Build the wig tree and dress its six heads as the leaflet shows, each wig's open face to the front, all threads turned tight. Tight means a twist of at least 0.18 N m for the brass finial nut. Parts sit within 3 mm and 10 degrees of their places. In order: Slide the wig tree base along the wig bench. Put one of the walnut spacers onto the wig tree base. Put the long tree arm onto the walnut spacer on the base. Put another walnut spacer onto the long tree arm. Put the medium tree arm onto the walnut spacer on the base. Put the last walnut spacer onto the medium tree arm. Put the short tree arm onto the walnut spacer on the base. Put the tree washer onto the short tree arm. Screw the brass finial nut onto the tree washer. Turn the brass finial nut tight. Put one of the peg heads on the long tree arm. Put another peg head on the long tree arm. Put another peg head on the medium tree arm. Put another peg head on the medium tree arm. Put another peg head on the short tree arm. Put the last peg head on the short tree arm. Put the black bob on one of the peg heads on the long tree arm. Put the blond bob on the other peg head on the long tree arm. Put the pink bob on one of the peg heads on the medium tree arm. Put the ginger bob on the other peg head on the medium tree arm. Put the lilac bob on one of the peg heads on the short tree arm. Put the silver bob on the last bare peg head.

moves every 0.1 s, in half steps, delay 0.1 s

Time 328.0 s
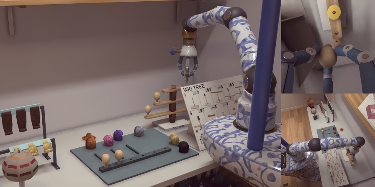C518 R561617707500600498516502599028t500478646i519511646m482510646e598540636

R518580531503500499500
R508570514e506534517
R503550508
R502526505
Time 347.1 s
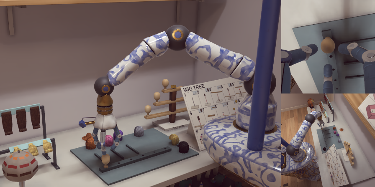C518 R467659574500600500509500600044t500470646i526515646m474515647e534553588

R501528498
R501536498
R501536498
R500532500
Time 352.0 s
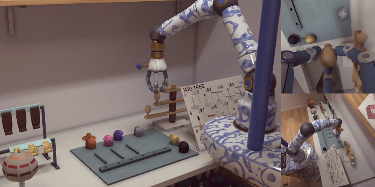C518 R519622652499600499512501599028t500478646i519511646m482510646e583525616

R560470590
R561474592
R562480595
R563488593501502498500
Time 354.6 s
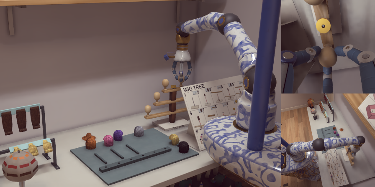C518 R553623707501600499515501599028t500477646i519511646m481510646e593547639

R500508500t500508497i491495496m510495495
R500514500
R500510500
hold
hold
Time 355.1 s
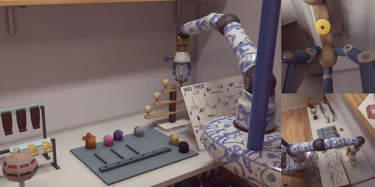C518 R553625708501600499515501599028t500478646i519511646m482510646e593547639

Rt500506498i493496497m507496497
Rt500502499i498499499m503498499
Rt500499500i501500500m499500500
Rt500499500i501501500m499501500
Rt500498500i501501500m498501500
Rt500498500i502501500m498501500
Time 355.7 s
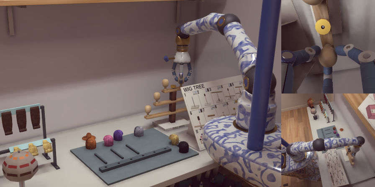C518 R553625707501600499515501599031t500476646i521511646m480511646e593547639

Rt500495500i504502500m495503500
Ri504503500m495503500
hold
hold
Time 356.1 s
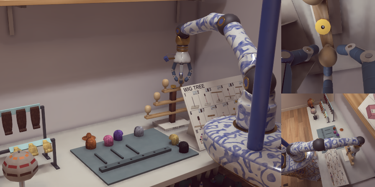C518 R553625707501600499515501599039t500472646i524513646m476513646e593547639

Rt500499500i501501500m499501500
hold
hold
R500478500
R498454495500502500500t500497500i503501500m497502500
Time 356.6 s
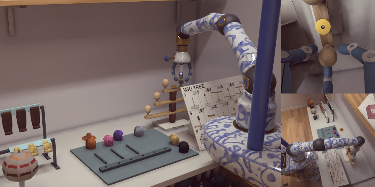C518 R553625707501600499515501599044t500470646i525515646m474515647e593547639

R490442477502510501500t500494500i506503500m495503500
R477442455500518500500
R464458428500526500500
R454476407500534500500
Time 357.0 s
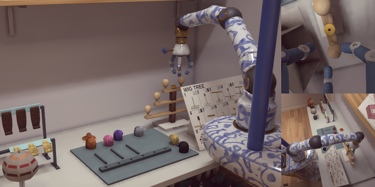C518 R550614703500600500522500598053t500465646i530517646m470517647e593540634

R452484398500538500500e495440442
R454486398500538500500e494448444
R458490398498538499500
R465494396498538499500
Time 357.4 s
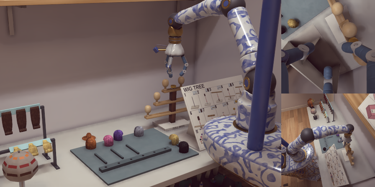C518 R540610682500600501547499588056t500464646i531518646m469518647e591527622

R473498393500538500500
R482502392500536500500
R494512393499536502500
R504522396499538502500
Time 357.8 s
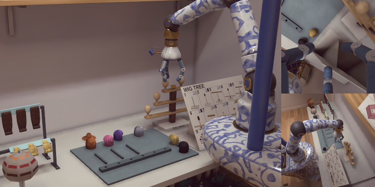C518 R534610656500600501572499570056t500464646i531518646m469518647e590517608

R510536407498538499500
R514552420498538499500
R518568432500538500500
R523576440500538500500
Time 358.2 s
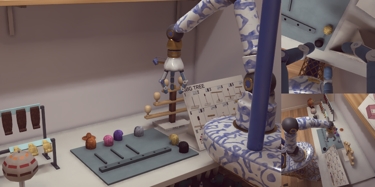C518 R537620637500600501589499547056t500464646i531518646m469518647e591512596

R525586447499536502500
R526594454499536502500e476514523
R527598459500538500500e466522532
R526598461500538500500
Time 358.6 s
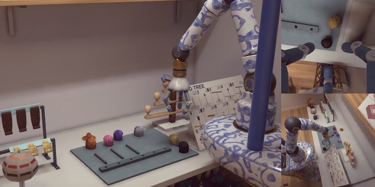C518 R542639626499600501598500520056t500464646i531518646m469518647e587513597

R525594463500534500500
R524584466500530500500e429532505
R518564475502524501500e436528494
R513544484502518501500e455522495
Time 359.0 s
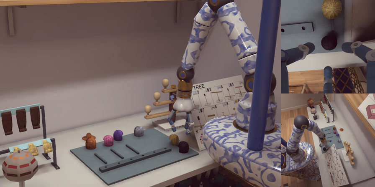C518 R547659618500600501600500496056t500464646i531518646m469518647e575520602

R507522492e477512500
R503506497e492504499
Re499498497
hold
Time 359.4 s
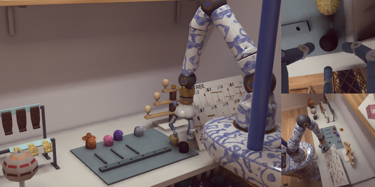C518 R548663617499600501600501490056t500464646i531518646m469518647e568523602

hold
R499516504500502500500
R500532506
R500540506499502502500
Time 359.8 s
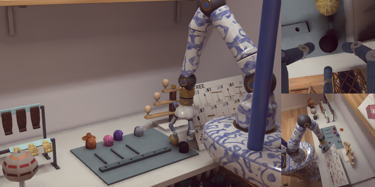C518 R548664617499600501599501490056t500464646i531518646m469518647e567524602

R499540504
R499538502
R500532500
R501518498
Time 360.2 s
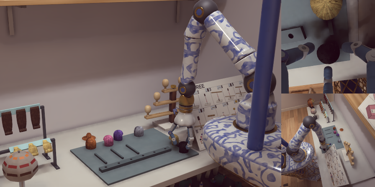C518 R548674618499600501599501489056t500464646i531518646m469518647e562531608

hold
hold
Rt500502500i498499500m502499500
Rt500504500i496498500m504498500
Rt500504500
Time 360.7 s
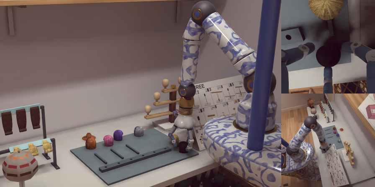C518 R548675618498600501599502489055t500465646i531518646m470517647e560533609

Rt500504500i496498500m504498500
Rt500504500i496498500m504497500
Rt500504500i496498500m504497500
Rt500504500i496498500m504497500
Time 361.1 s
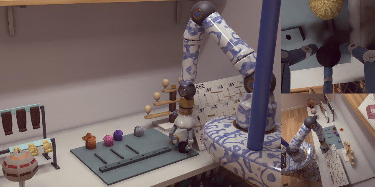C518 R548675618498600501599502489044t500470646i526515646m474515647e560533609

Rt500501500i499499500m502499500
Rt500504499i495496498m506497498
hold
R500496500t500505499i493496498m507496498
R500480500m506497498
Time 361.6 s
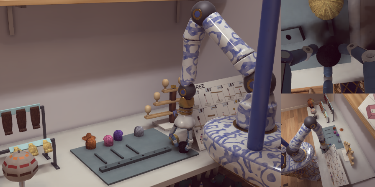C518 R548675618498600501599502489042t500471647i525514647m476514647e560533609

R500460500
R502454501t500505498
R502458501
R499476502
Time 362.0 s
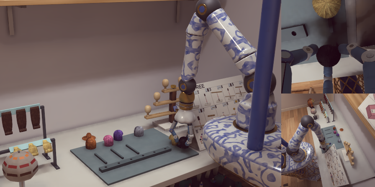C518 R548670618498600501599502489041t500471647i525514647m476514647e565527605

hold
hold
R500498500
hold
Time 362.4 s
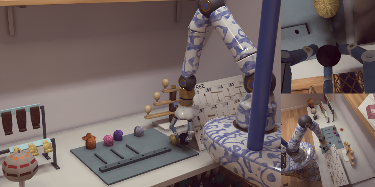C518 R548666618498600501599502489041t500472646i525515647m476514647e567525604

R497498501500498500500
R488492508500486500500
R474484518500470500500
R458476526500450500500
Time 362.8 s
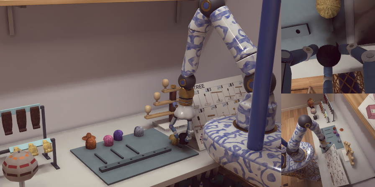C518 R547665618498600501600502493041t500472646i525515647m476514647e567525604

R447470531500438500500
R443464536500432500500
R442464538500432500500
R442466538500432500500
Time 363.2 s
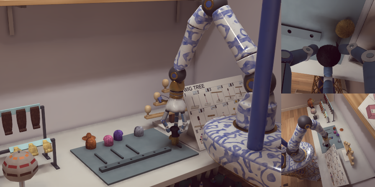C518 R537658625499600501594501535041t500472646i525515647m476514647e570524605

R442466538500432500500e513512528
R444466539500432500500e511514532
R447468542500432500500e507518533
R450470545500430500500
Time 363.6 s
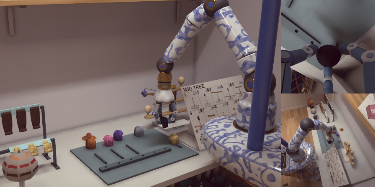C518 R525651633500600500564500576041t500472646i525515647m476514647e573526611

R453472548500432500500
R458474554500432500500
R462476560499432502500
R468480565499432502500
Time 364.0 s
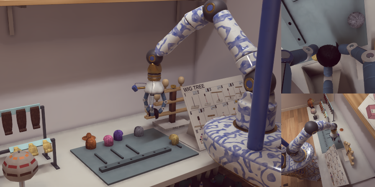C518 R514644643500600500518500598041t500472646i525515647m476514647e573532618

R474482567500430500500
R478486569500430500500
R484490569500430500500
R493496573500430500500e506550541
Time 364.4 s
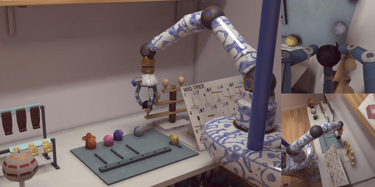C518 R508640657500600500468500595041t500472646i525515647m476514647e573540627

R502502572500432500500e508552540
R509508570499434502500
R513510567501438503500
R511508554502450501500
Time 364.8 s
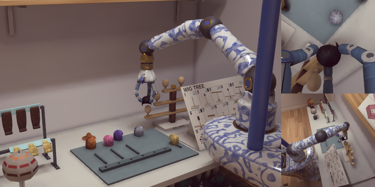C518 R508640671501600499430501571041t500472646i525515647m476514647e574551635

R509506538500464500500
R504502519500482500500
hold
hold
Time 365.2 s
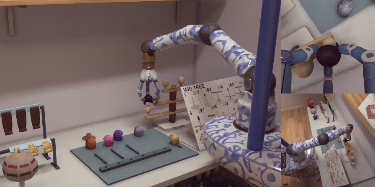C518 R510642682501600499410501544041t500472646i525515647m476514647e574557638

R500500500
R500502500
R501512498502500501500
R501524498504498501500
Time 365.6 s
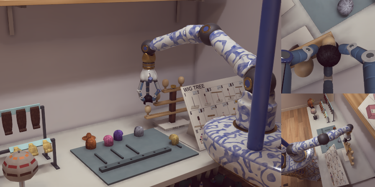C518 R510642682501600500410501544041t500472646i525515647m476514647e574557638

R500532500
R500534500
R501532498
R501530498
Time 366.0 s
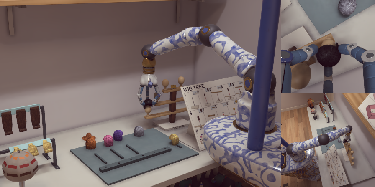C518 R510648682500600501410499543041t500472646i525515647m476514647e574559639

R500524500
R500516500
R500508500
hold
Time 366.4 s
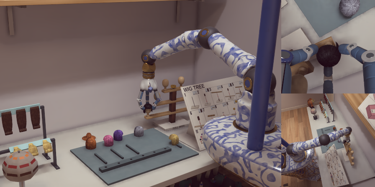C518 R510653682500600501410499543041t500472646i525515647m476514647e573561639

hold
Rt500503499i495498498m504497498
Rt500501500i498499500m502499500
Rt500499500i501500500m499500500
Rt500499500i501501500m499501500
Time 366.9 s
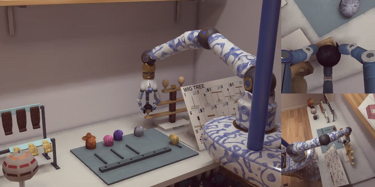C518 R510654682500600501410499543042t500471647i525515647m475514647e573562639

Rt500498500i502501500m499501500
Rt500498500i502501500m498502500
Rt500494500i505503500m494503500
Rt500495500i504502500m495503500
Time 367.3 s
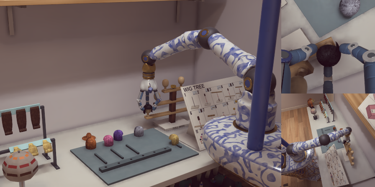C518 R510654682500600501410499543046t500469647i527516647m474515647e573562639

hold
hold
hold
hold
R502480501
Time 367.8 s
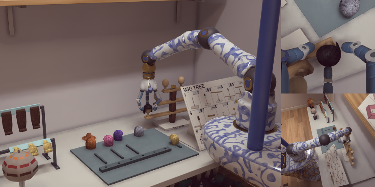C518 R510654682500600501410499543056t500464647i531518647m469518647e573562639

R499458497500502500500
R492448477500510500500
R483452455500518500500
R481470433500526500500e502456477
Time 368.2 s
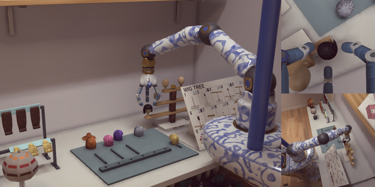C518 R509647680500600501411499546056t500464647i531518647m469518647e574557638

R482492418499532502500
R493508412499536502500
R510514414497536501500
R528522421497536501500
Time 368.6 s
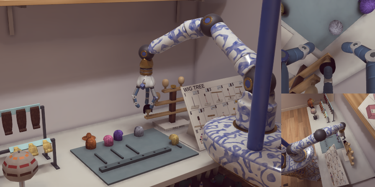C518 R506645661499600502426498567056t500464647i531518647m469518647e574547632

R543528429497536501500
R556532438498536499500
R564534450498536499500
R572538459497536501500e520474488
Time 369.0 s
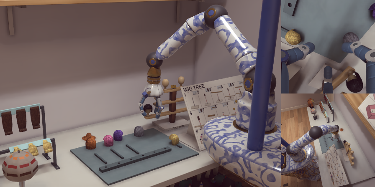C518 R517651647499600501446498584056t500464647i531518647m469518647e576538626

R575540467497536501500e520480493
R576538469498534499500e514484491
R568534473500530500500e508486490
R554528478500524500500e503492493
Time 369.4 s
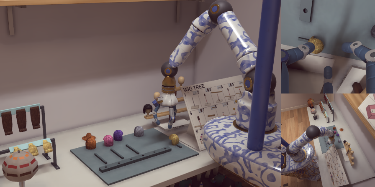C518 R532659639498600501470499595056t500464647i531518647m469518647e580533623

R537520487498518499500e500496496
R520510493e499498497
hold
hold
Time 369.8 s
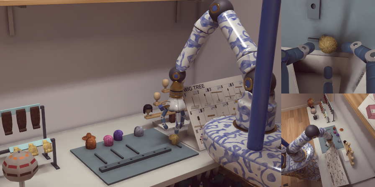C518 R539663637498600500481499598056t500464647i531518647m469518647e580531622

hold
R500516500500494500500
R502532501500488500500
R499540502501490498500
R499542502501494498500
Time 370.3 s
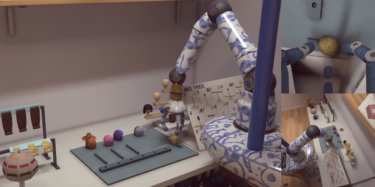C518 R539667637498600500476499597056t500464647i531518647m469518647e578534624

R500538500
R500532500
R502518501
hold
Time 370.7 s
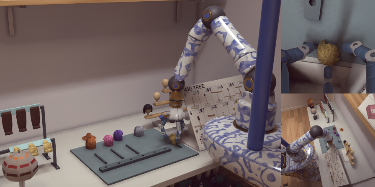C518 R539674637499600500474500597056t500464647i531518647m469518647e573539626

hold
Rt500503500i497498500m503498500
R500500500t500505500i495497500m505497500
Rt500505500
